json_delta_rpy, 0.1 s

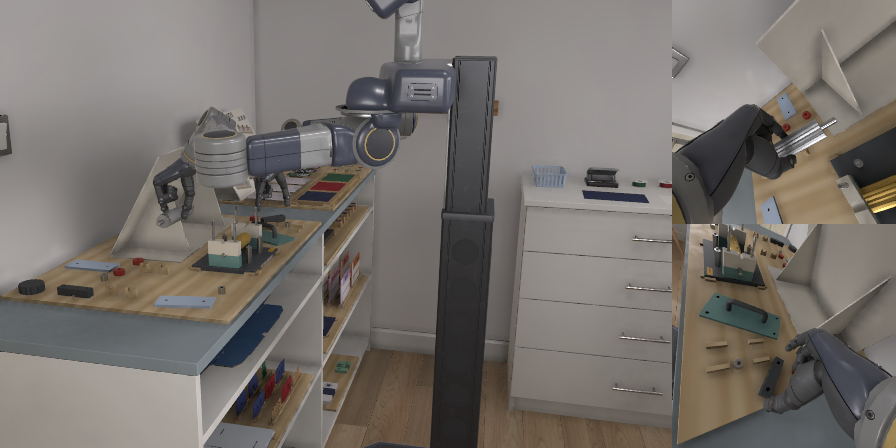R 461 -374 63, -13 11 -98, 65 76 0, 59, tips 15 -4 124, 15 97 125, 6 44 74, -10 40 66, -21 39 60. L 547 108 157, 1 0 -100, -100 2 -1, 14, tips 15 -26 124, 16 -66 125, 7 -44 63, -10 -41 57, -22 -41 52. Base. Camera -134 1541 569, 20 -94 -27, -98 -21 1

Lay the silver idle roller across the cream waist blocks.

{"left": {"position": {"x": -17.2, "y": -19.7, "z": 7.6}, "grip": 0.00, "ring": {"ring_x": -0.9, "ring_y": -1.0, "ring_z": -1.0}, "little": {"little_x": -0.4, "little_y": -1.1, "little_z": -1.0}}}
